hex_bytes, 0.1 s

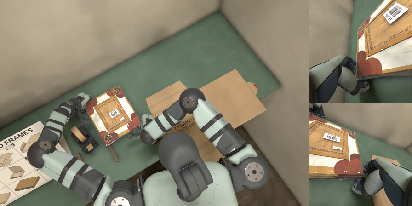R -145 1320 386, -35 94 -1, 9 4 100, 6, tips 13 26 89, 15 52 90, 5 37 59, -8 34 53. L -413 1309 486, -16 99 1, -40 -6 -91, 10, tips 13 -23 91, 14 -54 92, 5 -37 61, -8 -34 54. Base. Camera 2099, -6 93 35, 100 6 0

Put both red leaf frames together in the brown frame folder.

81B7FE7B57EF7BE7FCFFF8008008008008008008008007EC8008008007FC8017D884181B7F2FFF8008008008008008008007FE7ED8008027EF800800800
